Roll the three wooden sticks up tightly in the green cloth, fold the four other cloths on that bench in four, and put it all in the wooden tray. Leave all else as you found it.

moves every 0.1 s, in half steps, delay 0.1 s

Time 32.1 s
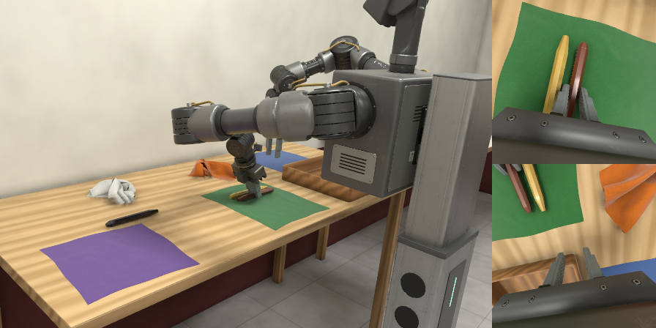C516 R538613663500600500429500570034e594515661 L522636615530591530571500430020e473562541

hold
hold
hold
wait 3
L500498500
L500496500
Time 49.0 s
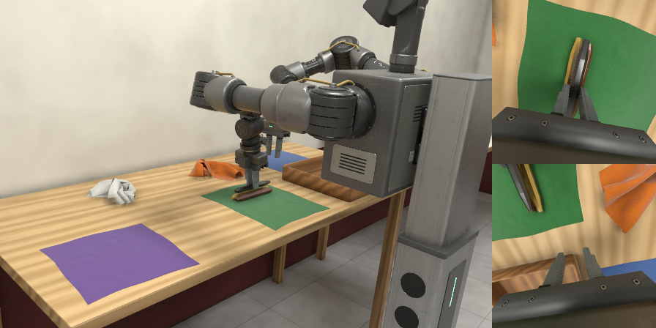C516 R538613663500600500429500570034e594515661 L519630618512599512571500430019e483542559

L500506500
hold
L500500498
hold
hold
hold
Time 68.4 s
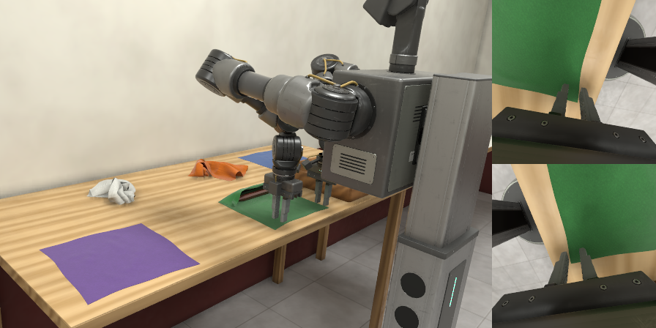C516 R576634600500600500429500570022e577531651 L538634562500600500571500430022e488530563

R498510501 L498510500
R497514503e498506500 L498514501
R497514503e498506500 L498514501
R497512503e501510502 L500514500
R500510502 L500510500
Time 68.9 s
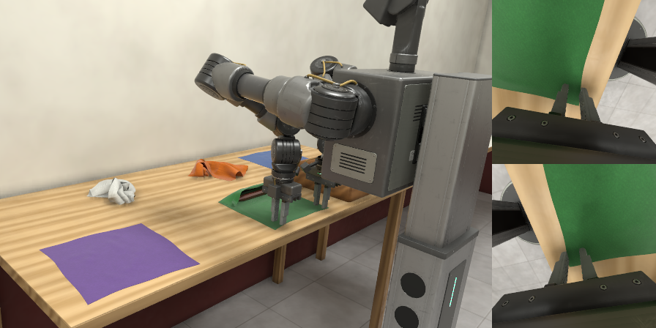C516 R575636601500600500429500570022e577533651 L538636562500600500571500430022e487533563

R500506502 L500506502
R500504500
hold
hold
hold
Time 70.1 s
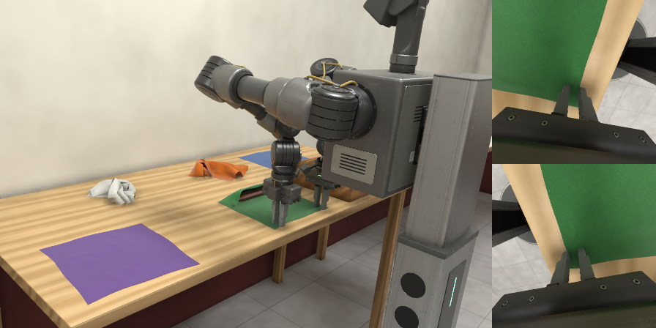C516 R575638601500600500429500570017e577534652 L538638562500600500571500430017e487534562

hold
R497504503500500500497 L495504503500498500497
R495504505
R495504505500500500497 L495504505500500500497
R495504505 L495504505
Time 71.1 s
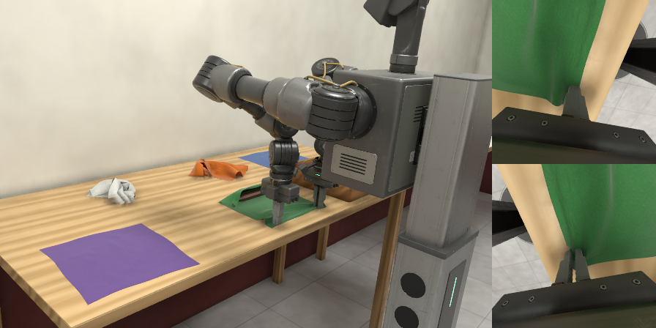C516 R574638602500600500428500570007e579534653 L537638563500600500571500430000e486534561

hold
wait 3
R500504500 L500504500
R505504497 L503504497
R508504492 L506504493
R511504488 L509504490
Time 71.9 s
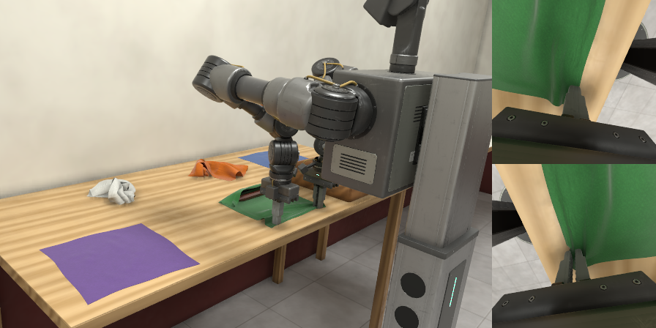C516 R574638602500600500429500570007e578534652 L537638563500600500571500430000e486534562

R513504489 L511504488500500500500
R511504490 L509504490
R510504492 L506504491
L503504495
R505504497500500500505 L503504495
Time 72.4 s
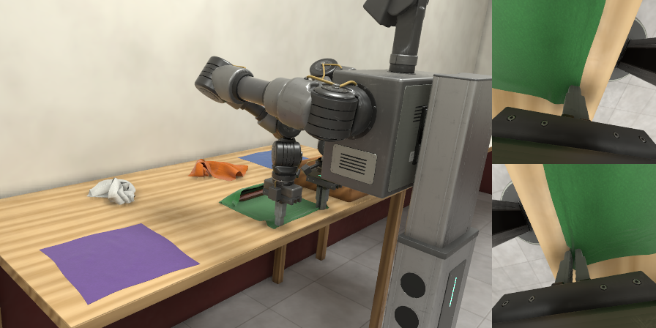C516 R576638600500600500429500570007e577535651 L539638561500600501571500430000e488535563

hold
hold
R502504499
hold
R500502498 L500502498
R500500500500500498506 L500500498500500500510
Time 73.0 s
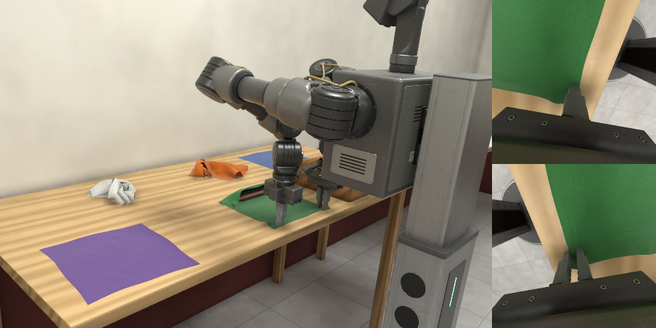C516 R577638599499600500429500570012e576535651 L539638561500600501571500430000e488535563

R500494500 L500496500500500500509
R500490502500500500508 L500492500500500500520
R495488505 L497488503
R492490508500500500506 L494490507500500500521
R489494510 L492494508
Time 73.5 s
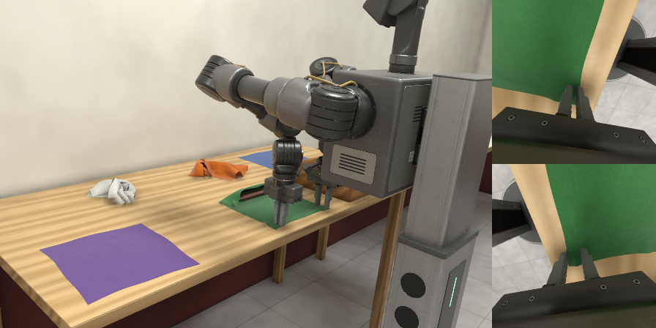C516 R576636600500600500429500570026e577533651 L539636561500600501571500430016e488533563

R489496510500500500503 L492496508500500500505
R492498508 L492496508
R494498507 L494498507
L495500505
R497500503
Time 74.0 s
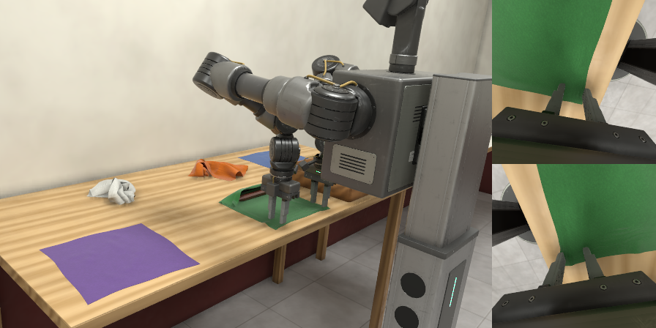C516 R574635602500600500428500570035e579531653 L537635563500600500571500430034e486532561

R498500501
L500500500500500500503
hold
hold
hold
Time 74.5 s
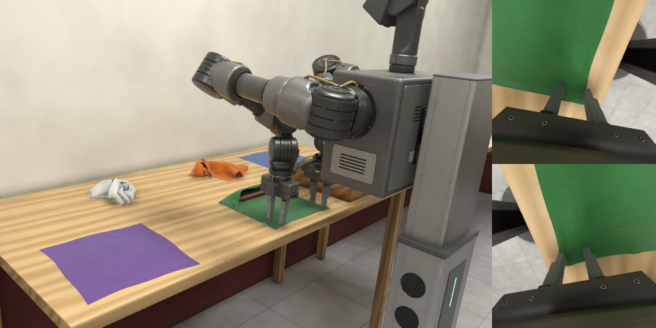C516 R574635602500600500428500570035e579531653 L536635563500600501571500430037e486532561

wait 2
R500502500
R500504498 L500502500
R502506499 L500506500e501498502
R502508499 L500508500
R502510499 L500510500
R503512497 L502510499
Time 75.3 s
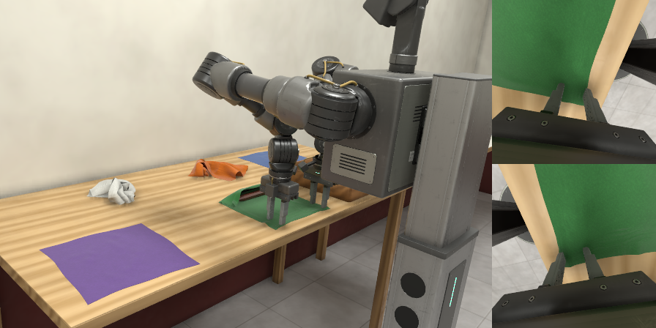C516 R574636602500600500429500570035e579533653 L536636564500600501571500430037e486532561

R503510497 L502510499
R502506499 L500508500
R500504498 L500504500500500500497
R500506498 L500506500
hold
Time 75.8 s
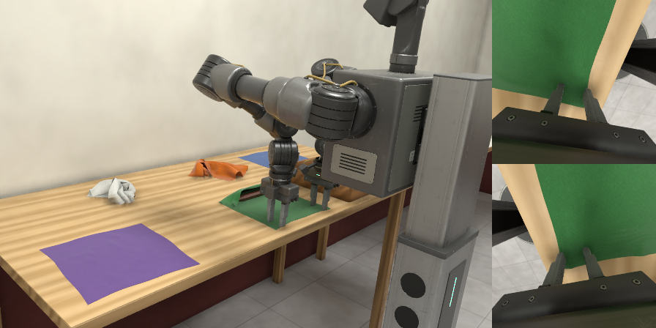C516 R574638602500600500429500570034e578535653 L537638563500600500571500430035e486533561

L498506501500500500500
R500506500
R500506500500502500496 L498504501500500500496
hold
R500506500500500500500
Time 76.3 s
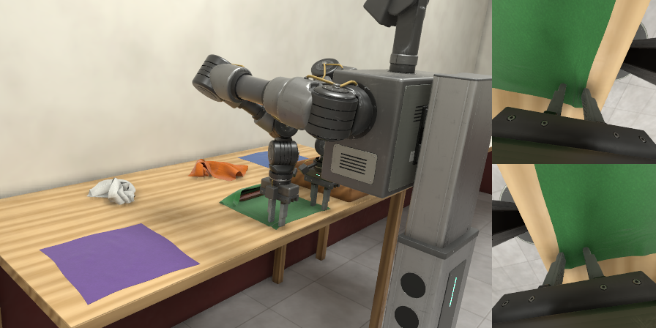C516 R575638602500600500429500570033e578535653 L537638563500600500571500430031e486533561

hold
R498506501500500500494 L498504501500500500494
R497506503 L497504503
R495506505500500500495 L495506505500500500495
R494506507 L494504507
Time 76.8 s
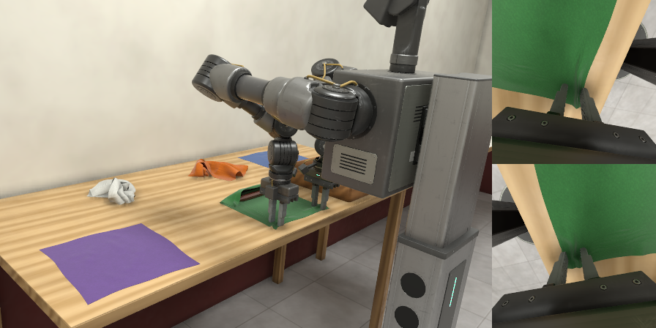C516 R574638602500600500429500570021e578535653 L536638564500600500571500430020e486533561

R494506507500500500494 L495504505500500500494
R494506507 L495504505
R495506505500500500495 L495504505500500500495
R494506507 L494504507
R494506507500500500497 L492504506502500500497
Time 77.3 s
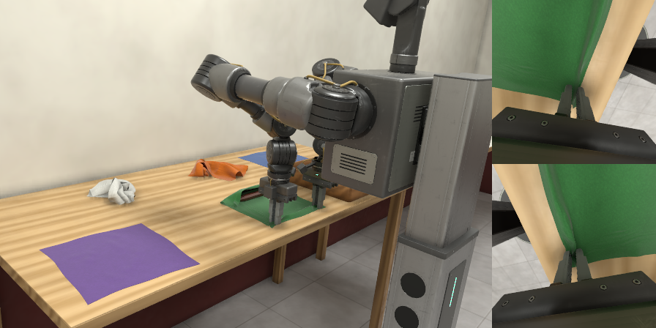C516 R573638603500600500429500570010e579534653 L536638564501600500571499430010e485533560

R494506507
R495506505502500500495 L493506504500500500495
R494506507 L493506504
L492506506
R494506507500502500500e500496500
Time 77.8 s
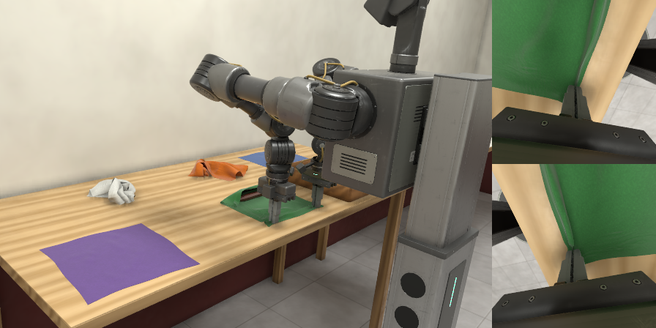C516 R572638603500600500428500570002e579534654 L535638565501600500571500430002e484533559

Re500500500 L495506505
hold
hold
hold
R499500504 L499500498
R499492504 L501492496
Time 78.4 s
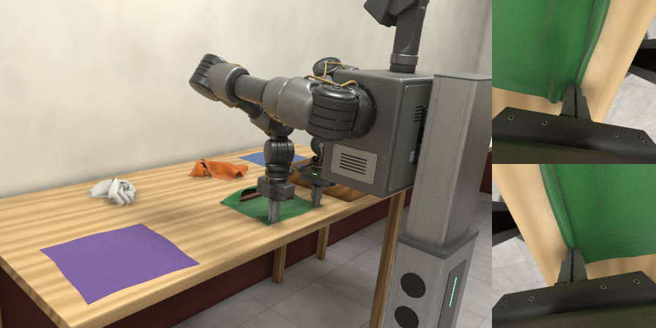C516 R572638604500600500429500570002e580534654 L534638566501600500571500430002e484533559

R501476504 L501478494
R501460502 L501460496
R499448504 L498448500
R494444507 L495442505
R489442512e518438500 L489442510
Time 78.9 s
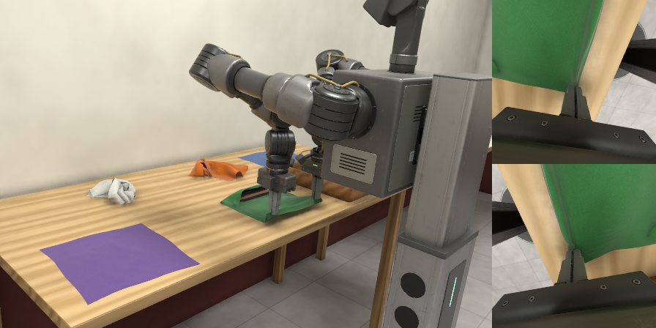C516 R572629605500600500429500570002e581527654 L534629565500600501571500430002e484526558

R486444513e522438503 L486440515
R484444515e526444504 L484442517
R481446518e530448505 L481444518
R478448521 L478446521
R475450525 L475448525
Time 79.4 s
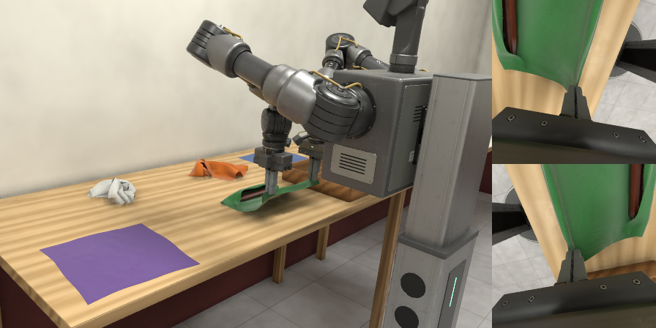C516 R567614610500600500429500570002e589510655 L529613570501600500571500430002e482509550

R473452528 L471452528e499456471
R470456530 L470456530
R470460532 L468458531
R467462533 L465462535
R465466535 L462466536
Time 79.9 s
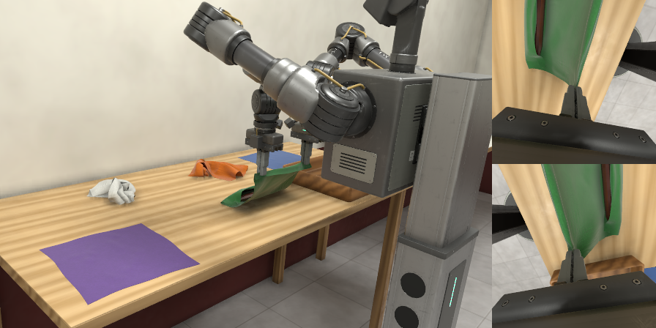C516 R560604616500600500429500570002e594503656 L522603577501600500571500430002e482501544

R462470538 L462470538
R459474540501500502500 L459472540501498502500
R459478540 L457476541
R459482541503500503500e500488492 L457482543503500505500
R459486543505500503500 L456488545505500505500e507492504
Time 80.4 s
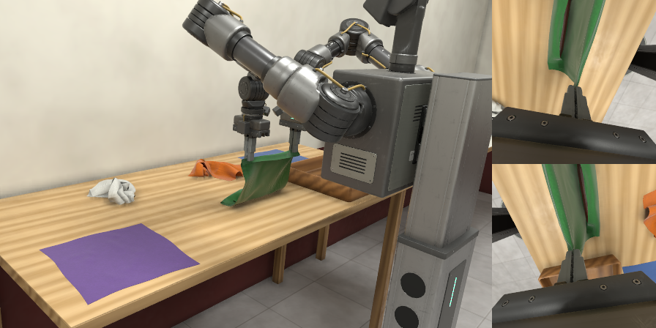C516 R551597626499600500429499570002e597500656 L512596586500600501572501430002e481498540

R457492543507500506500 L457492543505500505500e507496506
R457496543505500505500 L454496544505500505500e506500510
R456502545505500505500 L454502544505500505500
R456506545505500505500 L456506547507500506500
R457512543507500506500 L456512545507500506500
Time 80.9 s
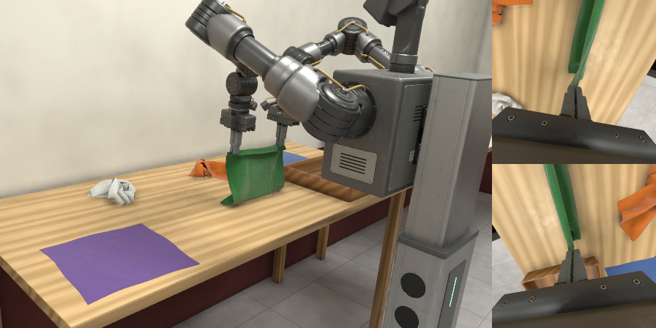C516 R540595637495600505429494570002e595499655 L501595598496600505571506430002e483498542

R457516541507500506500 L457516543505500505500
R459522541507500506500 L457522541505500505500
R459526540505500505500 L459528540507500506500
R462532538504500507500 L462534538507500506500
R465536535506500508500 L464538537506500508500e506526524
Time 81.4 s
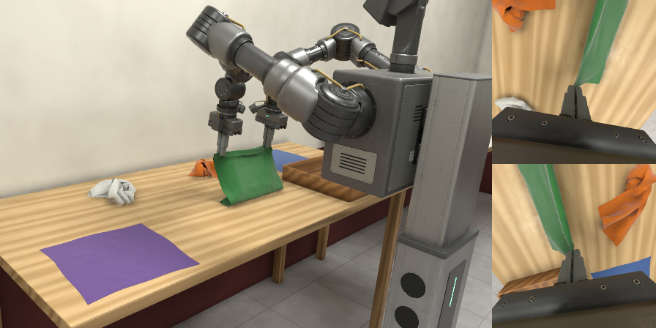C516 R529601647491599509429487570002e590504654 L490600608491599509571513431002e483503547

R468540531507500506500 L467542533506500508500
R473544528507500506500 L470544530507500506500
R475548527507500506500 L473548526507500506500
R476550523507500506500 L476552523505500505500
R481554520505500505500 L481556520507500506500
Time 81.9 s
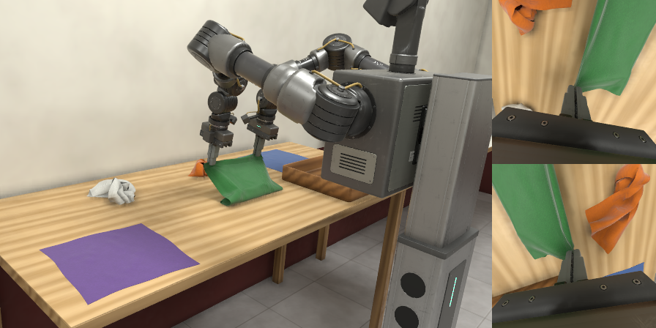C516 R521612655486598514430480569002e585513654 L482611616486598514570520431002e483512552

R484556515506500508500 L484558517507500506500
R489558512506500508500 L489560512506500508500e492552508
R494558507506500508500 L494558507506500508500e490556506
R498554501505500505500 L498556501507500506500e486558499
R500550498505500505500e502548511 L500552500505500505500e485560494
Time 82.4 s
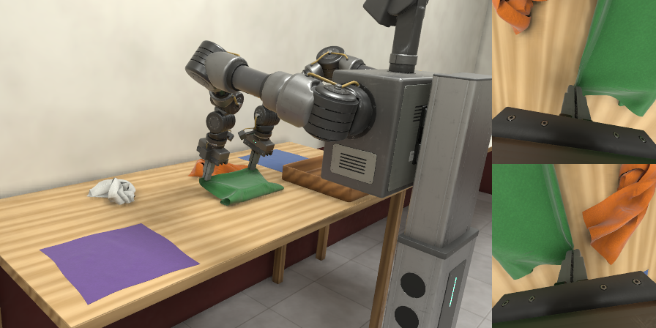C516 R518626658481596519431473568002e582524654 L479626619481596519569527432002e482525555

R503540497505500505500e505546514 L503544497e491548496
R505532497e507540512 L505534497503500503500e496528499
R505522497501500502500e504528507 L505522497503500503500
R502514499e503520505 L503512497
R502506499502500500500e505514505
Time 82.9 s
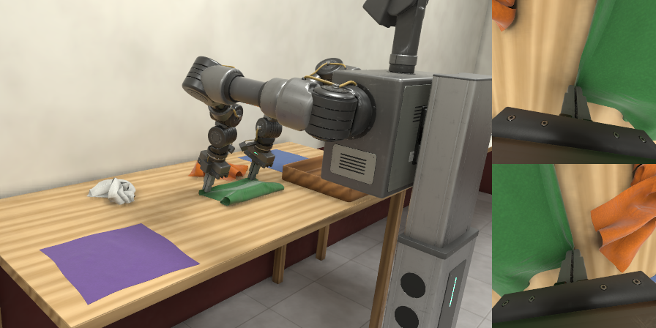C516 R519635657478595521432469567002e583535657 L480635619478595522568531433002e480535555

R500500500e503506503 L500502500
hold
hold
R500500500
hold
L500500498
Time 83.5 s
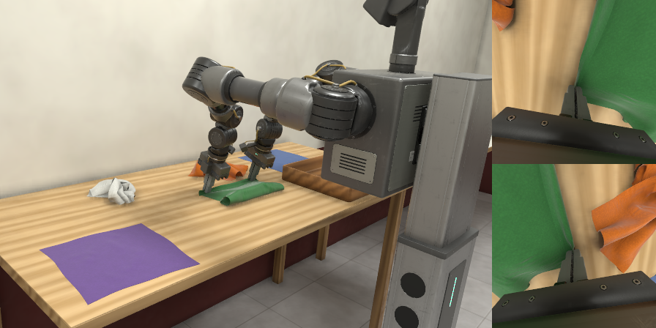C516 R519635657478595522432469567002e583536657 L480636619478595522568531433002e480535555

R500502498498500500500
R503502497 L503502497499500498500
R503504497497500497500 L505504497497500497500
R503504495497500495500 L507504496495500495500
R503504495497500495500 L507504496
R503504497497500497500 L505502497497500497500
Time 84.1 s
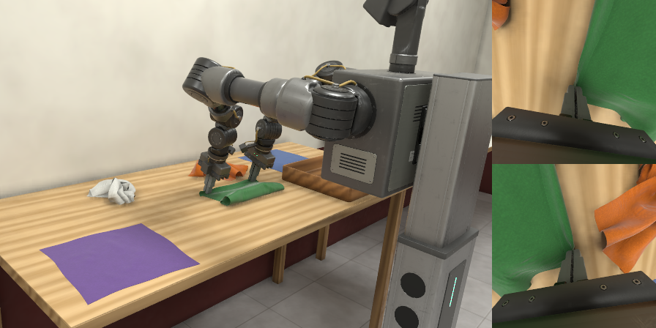C516 R519636656480596520432472567002e583536657 L481636618480596520568528433002e480535555

R503504497 L502502499
R502502499498500500513 L502500500498500500513
hold
hold
hold
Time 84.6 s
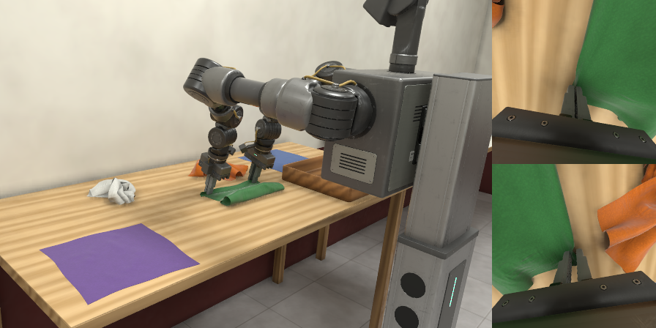C516 R520636656481597518432474568015e583536657 L481637618481597518569526432004e481535556

hold
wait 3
R498502501 L498502501
R497502503 L495502503
R492502508 L489502510
R486502513 L481500518
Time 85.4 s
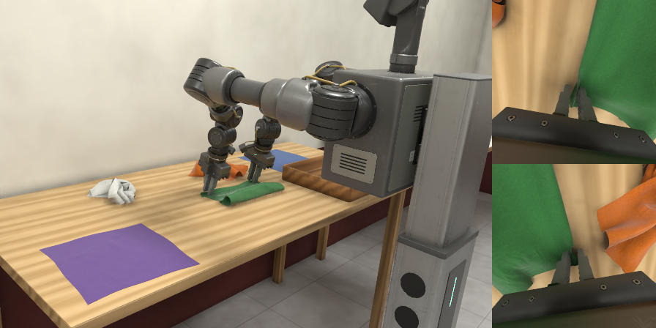C516 R520636656481597518431474568015e583537657 L481636618481597518569526432015e481535556

R481500518 L476496523
R478500521 L474490522
R478492521 L479478518
R486480515 L484466508
R492470508 L488460497500500498503
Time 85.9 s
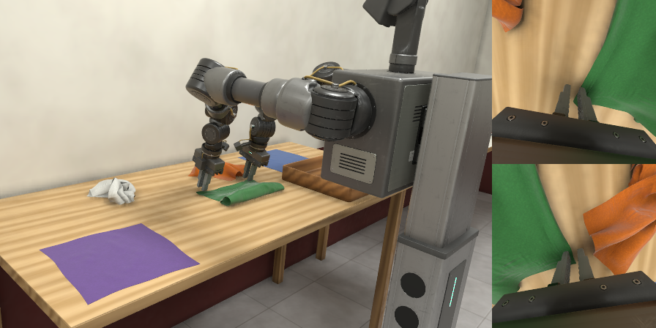C516 R515635661482597518431474568015e581537655 L475634623482597518569526432015e482536557

R497466503 L487460486499500498500
R500466498500500498504 L485466478497500497507
R504468493499500498500 L482474471495500495500
R507470487495500497510 L481476469493500494504
R513476482493500494500 L479478466494500492500
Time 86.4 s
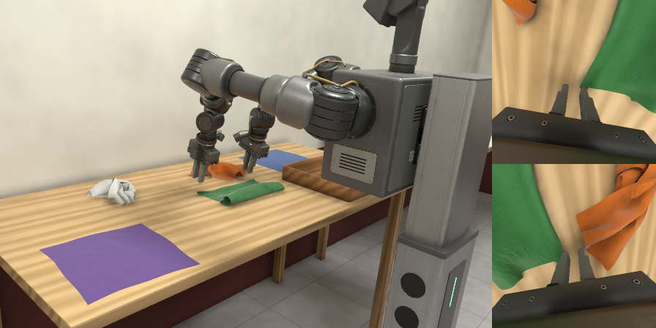C516 R515627661482597517431475568024e581532655 L471625618484598516570522432026e479529553

R515476479494500492506 L481478467494500492504
R518476478494500492500 L480478464493500494500e489476479
R518476478492500492507 L482480465493500494505
R518478478492500492500 L481480467493500494500
R516478477492500492506 L481478467494500492504
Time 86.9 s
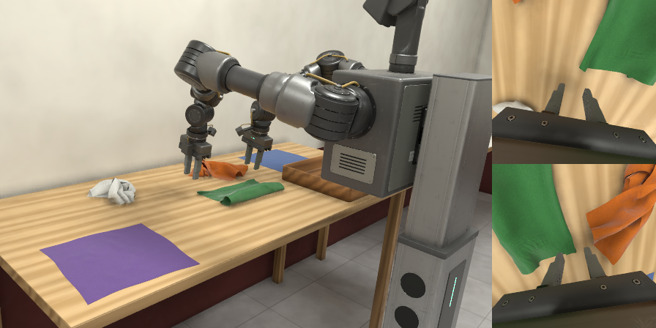C516 R519621655488599511430484569038e582527655 L466620609490599510571514431035e476524547

R516478477492500492500 L481478467494500492500
R516476477492500492506 L480478464494498492505
R518476478494500492500 L480478464493500494500
R517478480494500492506 L481480467493500494503
R515480481494500492500 L483480469493500494500
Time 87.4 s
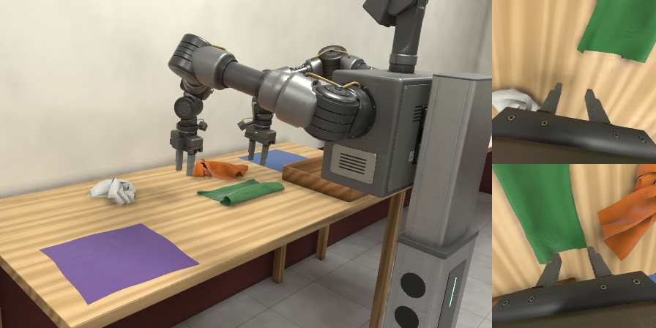C516 R523616650495600505429493570056e582523654 L462614601496600505571506430047e473521542

R514482483493500494503 L486482474493500494500
R510486484495500495500 L489486479
R509490490497500497500 L492490484497500497503
R506492493497500497500 L494494490
L497496495
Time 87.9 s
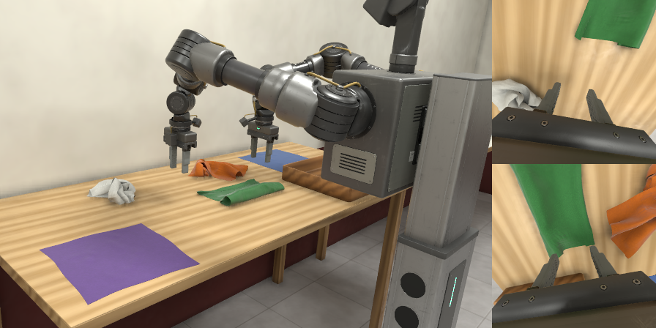C516 R526612646499600501429499570059e583520654 L458611595500600501571501430050e472518538

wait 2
R500500498
L500500500
hold
R499502496
R497504487500500500503
R494506474
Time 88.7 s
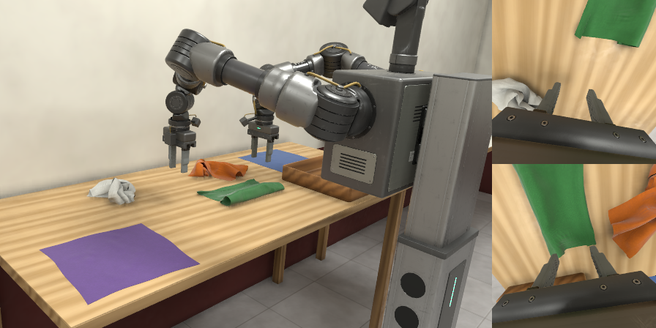C516 R526612645500600500429500570059e583520654 L458611595500600501571500430050e472518538

R491508463500500500504
R489512452
R487514445500500500503
R485516443
R485516443
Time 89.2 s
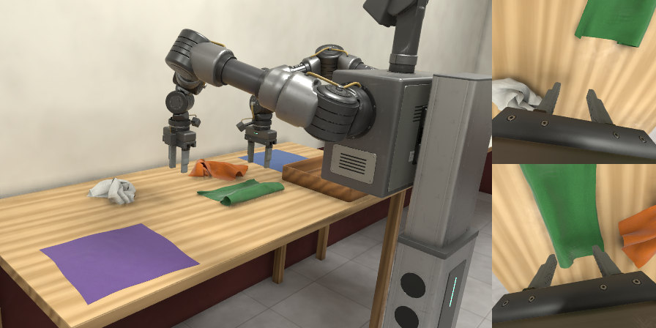C516 R523615635500600500429500570068e579522651 L458611595500600501571500430050e472518538

R487516443
R487516443500500500504
R488522448
R488532456
R492546473
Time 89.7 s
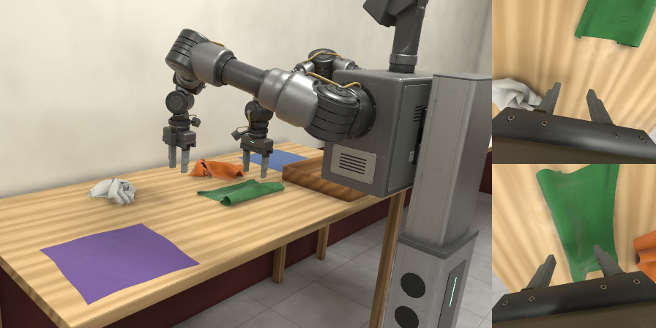C516 R519621620500600500429500570072e571527643 L458611595500600501571500430050e472518538

R497554489
R501556496
R502550500
R502542500
R500534500
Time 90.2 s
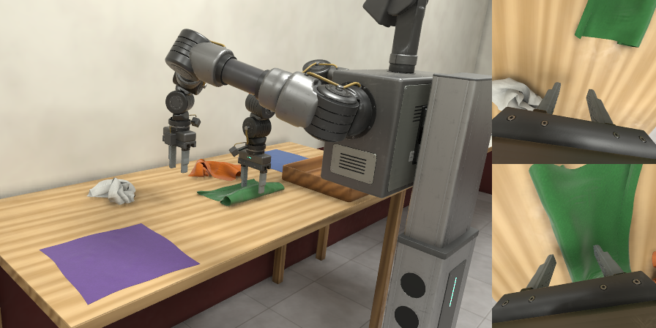C516 R519633618500600500429500570072e569535641 L458611595500600501571500430050e472518538

R500522500
R502514500
hold
R500502500
hold
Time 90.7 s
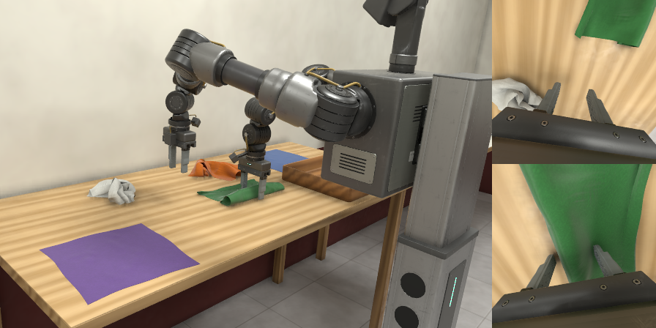C516 R519637618500600500429500570072e568539641 L458611595500600501571500430050e472518538

R500500500500500500496
hold
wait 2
R500498500500500500496
hold
R500498498500500500496
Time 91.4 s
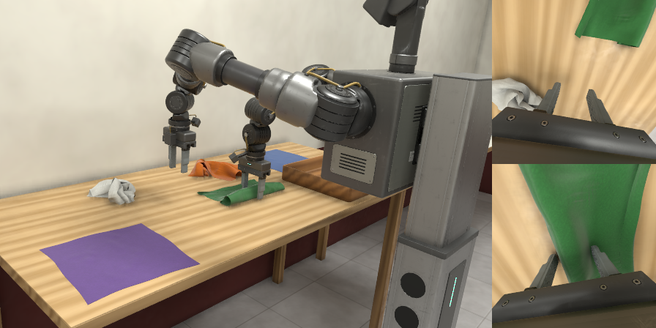C516 R519637618500600500429500570064e568539641 L458611595500600501571500430050e472518538

R500500498
R500500500500500500496
hold
R500500500500500500496
hold
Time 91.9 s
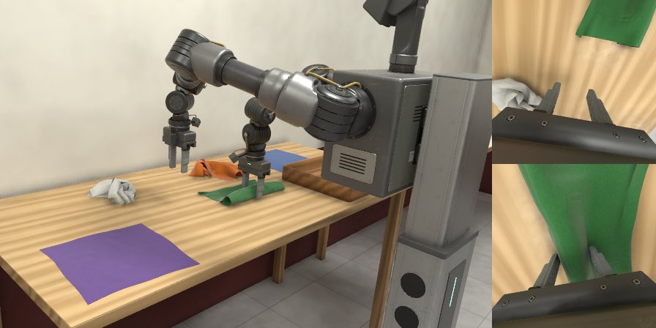C516 R519637618500600500429500571052e568539641 L458611595500600501571500430050e472518538

R500500500500500500496
hold
hold
hold
R500500500500500502496
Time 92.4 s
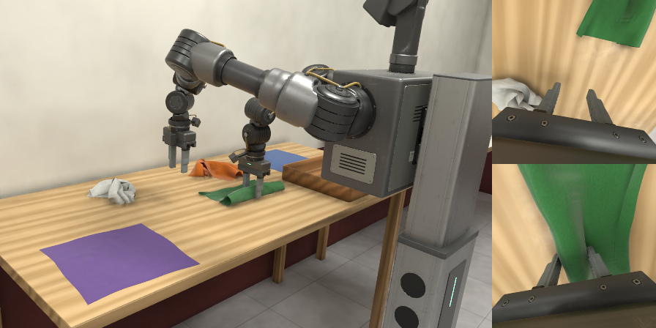C516 R519637618500600500429500570048e568539641 L458611595500600501571500430050e472518538

hold
R500500500500500500496
hold
R500500500500500500496
hold
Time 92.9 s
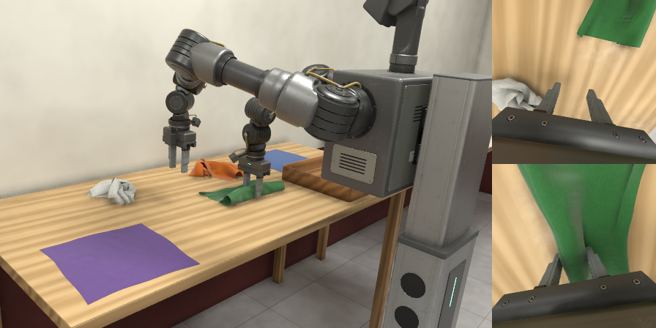C516 R519637618500600500429500570044e568539641 L458611595500600501571500430050e472518538

hold
hold
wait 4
R502494499
R505488497
R510476494e505474505
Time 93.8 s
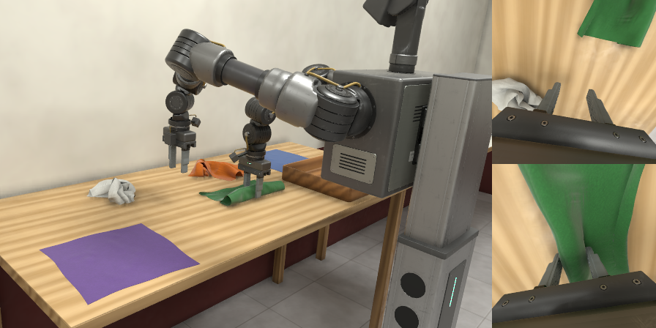C516 R519636618500600500429500570044e569538642 L458611595500600501571500430050e472518538

R515464491
R524454487
R529452482
R534454479
R536456478
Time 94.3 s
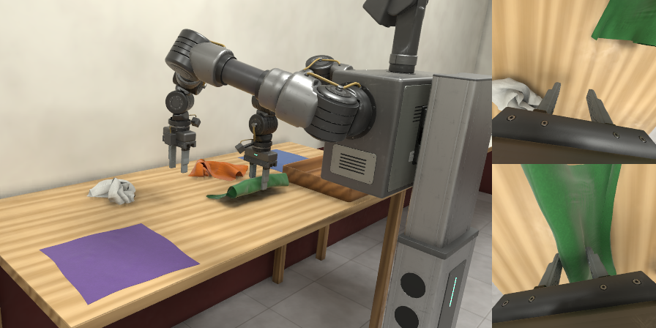C516 R524627615499600500429500570044e571531644 L458611595500600501571500430050e472518538

R536458478
R538458478
R538460478
R539460477
R539464475
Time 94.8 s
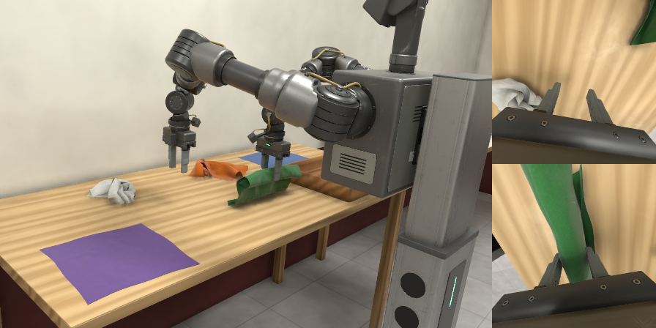C516 R534617609499600500429500570044e575524647 L458611595500600501571500430050e472518538

R542466473e511460498
R544472472e508454492
R546474472e508458492
R546478472
R541480475
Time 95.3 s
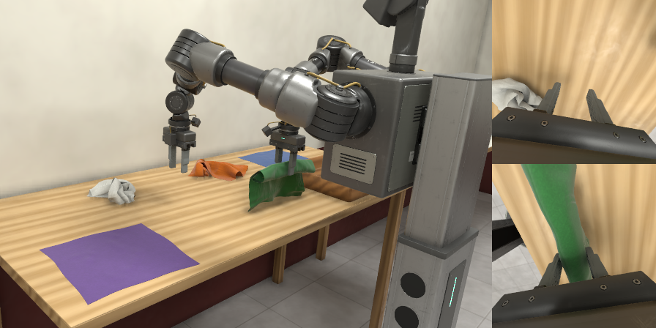C516 R545609603499600500429500571044e578515647 L458611595500600501571500430050e472518538

R534484479
R527488484
R517490488
R510494492
R505496497
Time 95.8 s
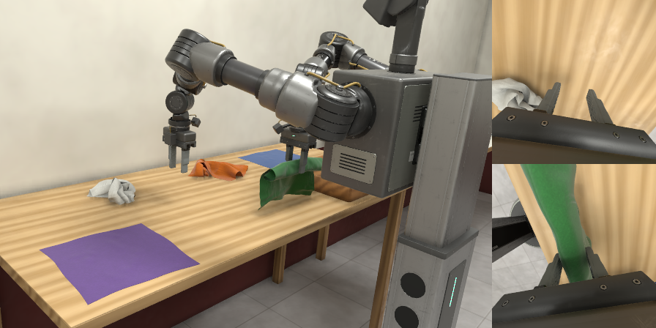C516 R551606598500600500429500570044e579511647 L458611595500600501571500430050e472518538

hold
hold
hold
hold
hold
